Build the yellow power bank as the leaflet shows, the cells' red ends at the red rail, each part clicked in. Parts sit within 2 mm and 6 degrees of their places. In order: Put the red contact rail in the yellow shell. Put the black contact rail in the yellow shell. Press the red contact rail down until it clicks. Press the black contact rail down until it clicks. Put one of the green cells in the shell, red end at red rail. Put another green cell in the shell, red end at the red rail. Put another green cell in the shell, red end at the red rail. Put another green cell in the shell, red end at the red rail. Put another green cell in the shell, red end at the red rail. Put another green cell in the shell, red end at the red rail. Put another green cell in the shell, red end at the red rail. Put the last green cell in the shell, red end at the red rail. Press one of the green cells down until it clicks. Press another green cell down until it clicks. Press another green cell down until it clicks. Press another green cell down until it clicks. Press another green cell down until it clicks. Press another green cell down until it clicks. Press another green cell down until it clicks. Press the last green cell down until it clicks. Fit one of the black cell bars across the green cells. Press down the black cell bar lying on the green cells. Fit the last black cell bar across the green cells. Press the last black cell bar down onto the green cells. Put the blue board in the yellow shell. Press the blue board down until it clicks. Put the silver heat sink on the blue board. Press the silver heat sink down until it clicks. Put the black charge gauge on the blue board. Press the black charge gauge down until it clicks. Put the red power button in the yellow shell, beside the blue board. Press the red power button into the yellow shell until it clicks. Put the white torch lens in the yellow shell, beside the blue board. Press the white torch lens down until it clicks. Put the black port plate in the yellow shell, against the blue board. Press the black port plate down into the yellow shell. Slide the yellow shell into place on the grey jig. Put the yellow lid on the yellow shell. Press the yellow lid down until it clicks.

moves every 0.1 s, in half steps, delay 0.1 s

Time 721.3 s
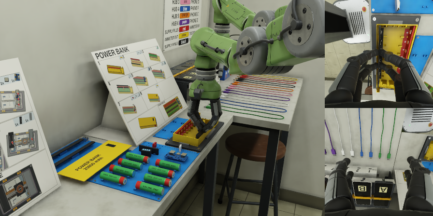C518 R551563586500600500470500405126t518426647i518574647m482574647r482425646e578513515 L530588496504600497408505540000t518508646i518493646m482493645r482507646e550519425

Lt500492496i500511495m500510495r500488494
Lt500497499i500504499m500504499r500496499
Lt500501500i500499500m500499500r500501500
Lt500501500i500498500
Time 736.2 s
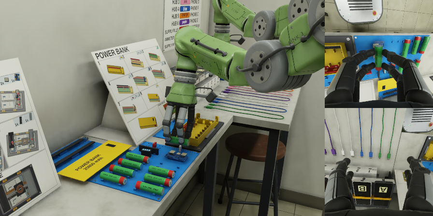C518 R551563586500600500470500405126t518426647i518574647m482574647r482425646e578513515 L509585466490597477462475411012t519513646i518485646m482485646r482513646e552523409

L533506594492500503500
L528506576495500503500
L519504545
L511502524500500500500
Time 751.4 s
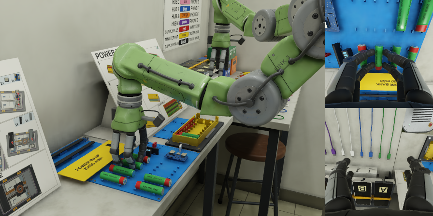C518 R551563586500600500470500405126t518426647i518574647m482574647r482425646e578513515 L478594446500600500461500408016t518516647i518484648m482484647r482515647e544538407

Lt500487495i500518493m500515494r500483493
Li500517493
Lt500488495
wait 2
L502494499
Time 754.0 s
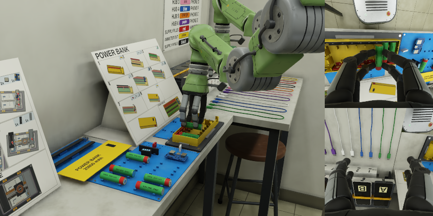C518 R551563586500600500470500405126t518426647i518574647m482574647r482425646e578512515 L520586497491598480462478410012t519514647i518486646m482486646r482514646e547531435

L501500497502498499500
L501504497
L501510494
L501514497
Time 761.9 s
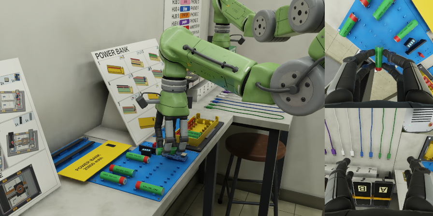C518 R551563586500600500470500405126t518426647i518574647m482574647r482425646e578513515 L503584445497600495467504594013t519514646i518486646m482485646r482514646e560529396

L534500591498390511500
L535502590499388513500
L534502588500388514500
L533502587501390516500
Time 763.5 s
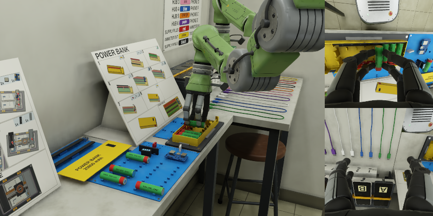C518 R551563586500600500470500405126t518426647i518574647m482574647r482425646e578513515 L523587501491598481461479410013t519514646i518486646m482485646r482514646e547532439

hold
L502502499500498500500
L502506499500496500500
L501508497500496500500
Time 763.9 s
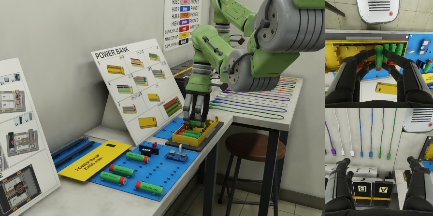C518 R551563586500600500470500405126t518426647i518574647m482574647r482425646e578513515 L523587501492598481462479410013t519514646i518486646m482485646r482514646e547532439

L501512497
L501514497
L502512499
L502506499
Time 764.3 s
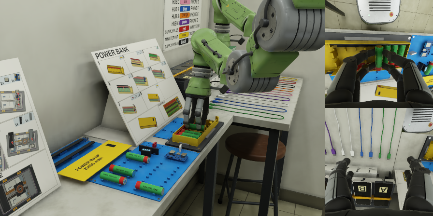C518 R551563586500600500470500405126t518426647i518574647m482574647r482425646e578513515 L523590501492598481464479409013t519514646i518486646m482485646r482514646e547532439

hold
hold
hold
Lt500494498i500510497m500508498r500492498
Lt500501500i500501500m500501500r500499500
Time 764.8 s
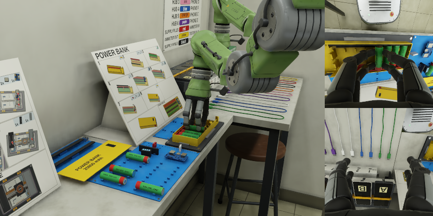C518 R551563586500600500470500405126t518426647i518574647m482574647r482425646e578513515 L523591501492598481464479409013t519514646i518486646m482485646r482514646e547533439

Li500499500m500499500r500501500
Lt500501500i500499500m500499500r500501500
Lt500502499i500499499m500499499r500502499
hold
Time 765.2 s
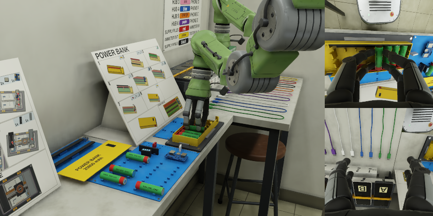C518 R551563586500600500470500405126t518426647i518574647m482574647r482425646e578513515 L523591501492598481464479409016t519516647i518483647m482483647r482516647e547533439

Lt500502500r500501500
Lt500501501i500499500
L501496497
L499492496
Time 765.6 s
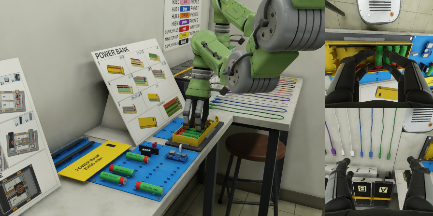C518 R551563586500600500470500405126t518426647i518574647m482574647r482425646e578513515 L523590501492598481464479409018t519517646i518483646m482483646r482517646e547533439

L495484489
L485474479502500499500m500499500
L469472458504500499500t500501500i500498500m500498500r500502500
L451476432506502498500
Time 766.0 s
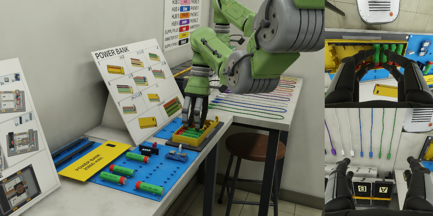C518 R551563587500600500470500405126t518426647i518574647m482574647r482425646e578513515 L521587499492598481464480409019t519518647i518483646m482483646r482517646e547533437

L434484412505502497500t500501500
L424492400507500495500t500501500
L421498396508500497500
L421502396508500497500e499506438
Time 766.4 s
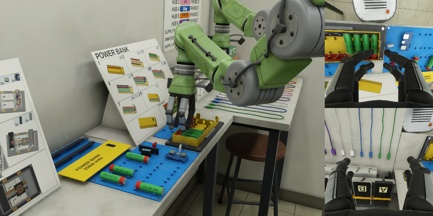C518 R551563586500600500470500405126t518426647i518574647m482574647r482425646e578513515 L508584483495599487462486408022t519519647i518481646m482481646r482519646e545536423

L421502396506500498500
L422504398506502498500
L425508401505502497500
L425506401506500498500
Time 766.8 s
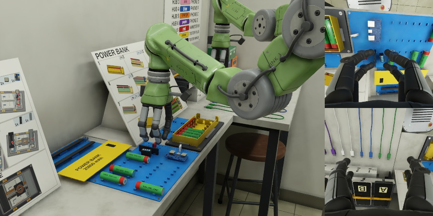C518 R551563586500600500470500405126t518426647i518574647m482574647r482425646e578512515 L491584461497600494461493408023t519519647i518481646m482481646r482519646e545537411

L430506410506500498500
L441506422506502498500
L456506440
L474502462500500500500
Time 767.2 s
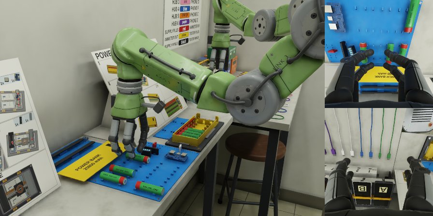C518 R551563586500600500470500405126t518426647i518574647m482574647r482425646e578512515 L477586443500600499461499408023t519519647i518481646m482481646r482519646e543538407

L488500482500500500500
hold
L501500497
hold
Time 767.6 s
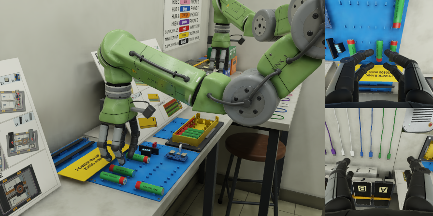C518 R551563586500600500470500405126t518426647i518574647m482574647r482425646e578512515 L473586438501600500460500408023t519519647i518481646m482481646r482519646e541537406

hold
hold
L505510497
L507520495
L508530494501500502500
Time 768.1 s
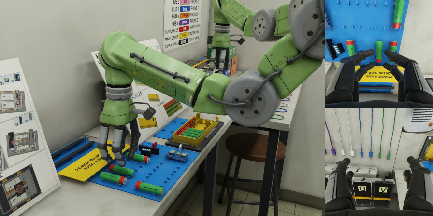C518 R551563586500600500470500405126t518426647i518574647m482574647r482425646e578512515 L473587438500600500460500408023t519519647i518481646m482481646r482519646e541538406

L507534493
L504528495
L502518499
L502508499
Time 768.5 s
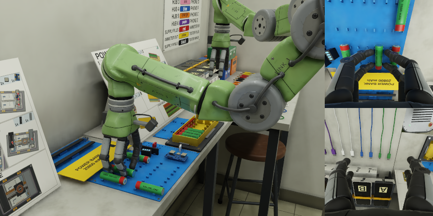C518 R551563586500600500470500405126t518426647i518574647m482574647r482425646e578512515 L474594437500600500460500408023t519519647i518481646m482481646r482519646e544540405

hold
hold
Lt500497500i500502500m500502500r500498500
Lt500495500i500504500m500504500r500496500
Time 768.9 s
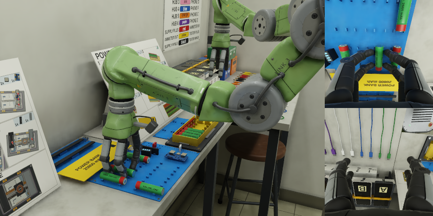C518 R551563586500600500470500405126t518426647i518574647m482574647r482425646e578512515 L474595437500600500460500408022t519519647i518481646m482481646r482519646e544540405

Lt500495500i500504500
Lt500499499i500504500m500504500r500496500
Lt500498499i500501500m500501500r500499500
Lt500494497i500507497m500507497r500493497
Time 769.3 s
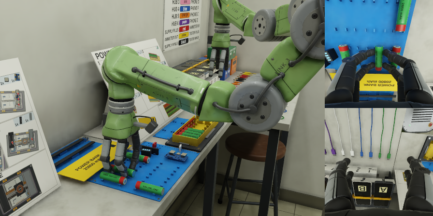C518 R551563586500600500470500405126t518426647i518574647m482574647r482425646e578512515 L474595437500600500460500408016t519516647i518484647m482484647r482516647e544540405

Lt500492497i500509496m500509496r500491496
Li500510496m500510496r500490496
Lt500492497i500511496m500510496r500490496
Lt500491497i500512495m500511496r500488496
Li500513495m500513495r500487495
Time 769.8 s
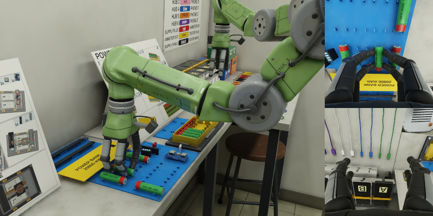C518 R551563586500600500470500405126t518426647i518574647m482574647r482425646e578512515 L474595437500600500460500408013t519514646i518485646m482485646r482515646e544540405

Lt500490496i500515494m500514494r500486494
L502496499
L502488499
L504474502
L510462510
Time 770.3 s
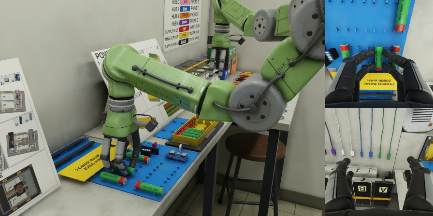C518 R551563586500600500470500405126t518426647i518574647m482574647r482425646e578512515 L474593437500600500460500408013t519514646i518485646m482485645r482514645e544540405

L525458529498500501500
L541462552496500501500
L555474573494500502500
L568486592492500503500
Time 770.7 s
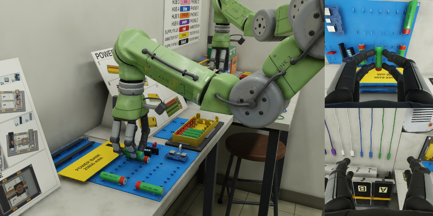C518 R551563586500600500470500405126t518426647i518574647m482574647r482425646e578512515 L480585445498600498460497408013t519514646i518485646m482485645r482514645e545538406

L574494600492500503500
L576498603492500503500
L578502602494498502500
L576502600494498502500
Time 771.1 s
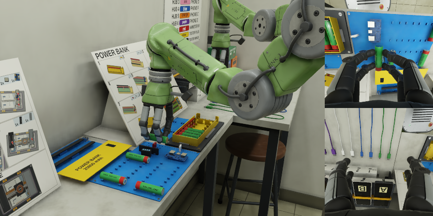C518 R551563586500600500470500405126t518426647i518574647m482574647r482425646e578512515 L496584467495599491461490409013t519514646i518485646m482485645r482514645e546537412

L574502600494500502500
L571504597494500502500i500516493m500515494
L571504597494500502500
L569504593495500503500
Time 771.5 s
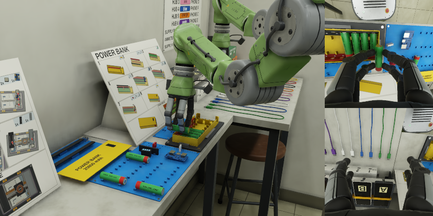C518 R551563586500600500470500405126t518426647i518574647m482574647r482425646e578512515 L509585485493599486462484409013t519514646i518485646m482485645r482514645e545535425

L561504582497500502500
L551504567498500501500
L532502543500500500500
L518500522500500500500
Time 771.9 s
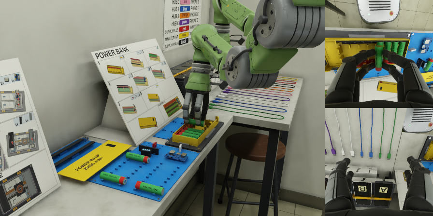C518 R551563587500600500470500405126t518426647i518574647m482574647r482425646e578512515 L522586503491598481462479410013t519514646i518485646m482485645r482514645e547530440

L507498507
hold
hold
hold
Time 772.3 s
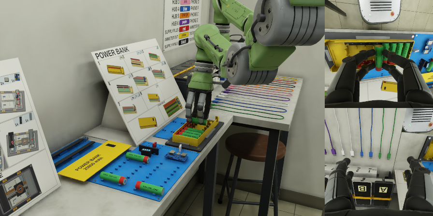C518 R551563586500600500470500405126t518426647i518574647m482574647r482425646e578512515 L525586507491598481462479410013t519514646i518485646m482485645r482514645e547529443

hold
L501502497501502497500
L499504496499502496500
L499508496
L501512497
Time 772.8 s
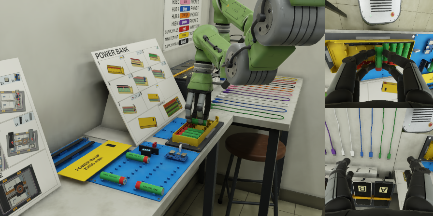C518 R551563587500600500470500405126t518426647i518574647m482574647r482425646e578512515 L524587506493598481461479410013t519514646i518485646m482485645r482514645e547529443

L501514497
L501512497
hold
L502500499
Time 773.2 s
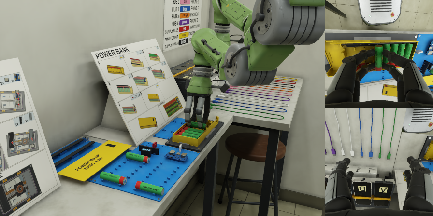C518 R551563586500600500470500405126t518426647i518574647m482574647r482425646e578512515 L524590506493598480461479410013t519514646i518485646m482485645r482514645e547530443

hold
hold
L501500497t500492497i500512495m500511496r500489496
Lt500497499i500504499m500504499r500496499
Lt500501500i500499500m500499500r500501500
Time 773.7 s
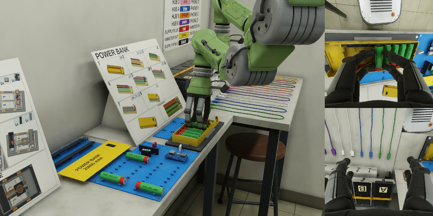C518 R551563586500600500470500405126t518426647i518574647m482574647r482425646e578512515 L524590506493598480461479410013t519514646i518485646m482485646r482514645e547530443

Lt500501500i500499500m500499500r500501500
Lt500502500i500499500m500498500r500502500
Li500499500
hold
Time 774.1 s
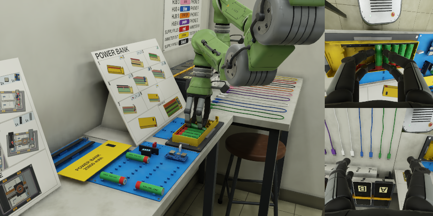C518 R551563586500600500470500405126t518426647i518574647m482574647r482425646e578512515 L524590506493598480461479410017t519516646i518483646m482483646r482517646e547530443

Lm500500499
Lt500501500m500501500
L502494496
L500488493
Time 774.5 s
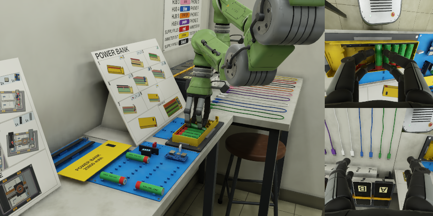C518 R551563586500600500470500405126t518426647i518574647m482574647r482425646e578512515 L524590506493598480461479410018t519517646i518482646m482483646r482517646e547530443

L495478482t500501500m500499500
L488472465502500499500
L477474435503500498500
L465482407506500498500
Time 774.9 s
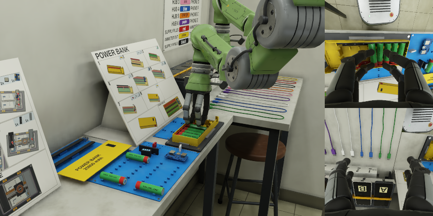C518 R551563587500600500470500405126t518426647i518574647m482574647r482425646e578512515 L522586501493598482461481410020t519518646i518482646m482482646r482517646e547531440

L457490389506500498500t500501500i500499500r500501500
L454496381506500498500m500499500
L454498376505500497500i500499500r500502500
L455502378505500497500m500499501r500501501
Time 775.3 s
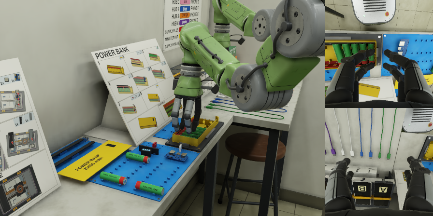C518 R551563586500600500470500405126t518426647i518574647m482574647r482425646e578512515 L513584478495599488460487409021t519519646i518482646m482482646r482518646e548536420

L453504379506498498500r500501501
L455506378506498498500
L454506381506500498500
Re500502500 L455506383504500499500e537494458
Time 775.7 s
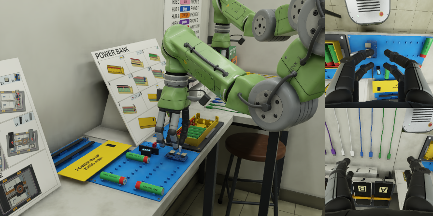C518 R551563586500600500470500405126t518426647i518574647m482574647r482425646e578512515 L503584453498600494461494408022t519519646i518481646m482481647r482519647e554539403

L457506384504500499500
L459506387504500499500
L462508400504500499500
L468506418503500501500
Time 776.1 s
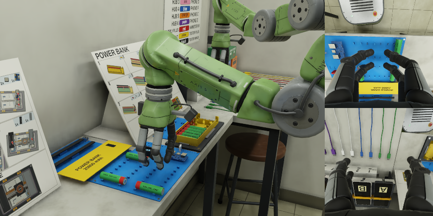C518 R551563586500600500470500405126t518426647i518574647m482574647r482425646e578513515 L495585432500600498461498408022t519519646i518481646m482481647r482519647e561538396

L479504444500500500500
L490502468
L497502485500500500500
hold
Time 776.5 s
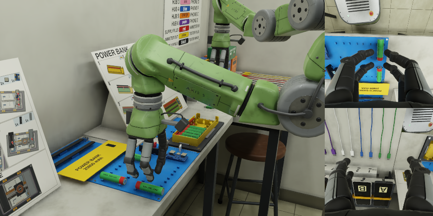C518 R551563586500600500470500405126t518426647i518574647m482574647r482425646e578513515 L490586420500600500461500408022t519519646i518481646m482481647r482519647e562538397

hold
hold
hold
L505508497
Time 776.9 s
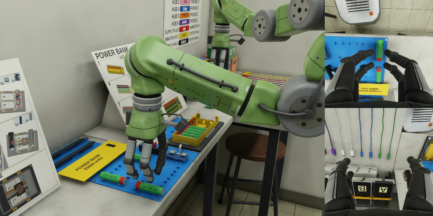C518 R551563586500600500470500405126t518426647i518574647m482574647r482425646e578513515 L490586419500600501461501408022t519519646i518481646m482481647r482519647e562538397

L508518494498500501500
L509530492
L507536493
L504528495
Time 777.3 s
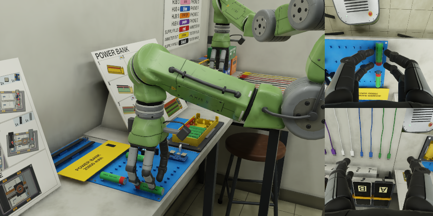C518 R551563586500600500470500405126t518426647i518574647m482574647r482425646e578513515 L491590419500600500461500408022t519519646i518481646m482481647r482519647e564539396

L503516498
L502506499
hold
L502500499
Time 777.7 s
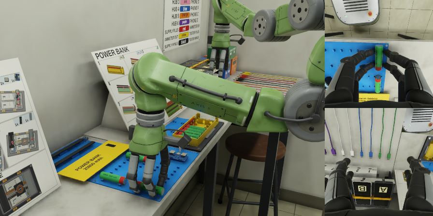C518 R551563586500600500470500405126t518426647i518574647m482574647r482425646e578513515 L492595418500600500461500408022t519519646i518481646m482481647r482519647e565540396

Lt500498501i500502500m500503500r500497500
Lt500496501i500505500m500505500r500494500
Lt500496500m500505500
Lt500500499i500499500m500506500r500494500
Lt500496498i500504498m500505498r500495498
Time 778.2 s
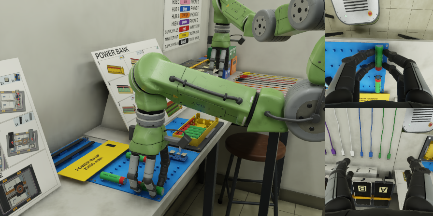C518 R551563586500600500470500405126t518426647i518574647m482574647r482425646e578513515 L492595418500600500461500408017t519517647i518483647m482484647r482516647e565540396

Lt500492498i500510497m500510496r500490496
Lt500492498i500511496m500511495r500489495
Lt500493498i500512496m500512495r500488495
Lt500492497i500512495m500514494r500487494
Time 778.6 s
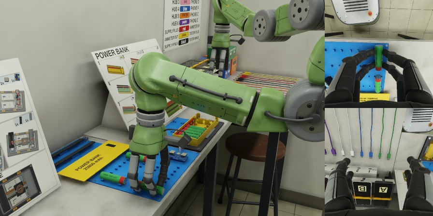C518 R551563586500600500470500405126t518426647i518574647m482574647r482425646e578513515 L492595418500600500461500408014t519514646i518484646m482485647r482515647e565540396

Li500513496m500515494r500486494
Lt500491496i500514495m500516493r500484493
L501500497t500490496m500517493r500483493
L501496497
L502490499
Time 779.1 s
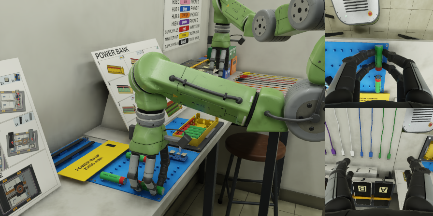C518 R551563586500600500470500405126t518426647i518574647m482574647r482425646e578513515 L492594418500600500461500408013t519514646i518485646m482485646r482514646e565540396

L502474503
L506462513498500501500i500515494
L515458536
L525464561496500501500
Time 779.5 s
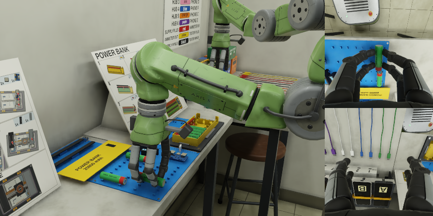C518 R551563586500600500470500405126t518426647i518574647m482574647r482425646e578513515 L493589420499600499461499408013t519514646i518485646m482485646r482514646e565539396

L533474587494500502500
L539486606494500502500
L543494616494500502500
L546498619494500502500
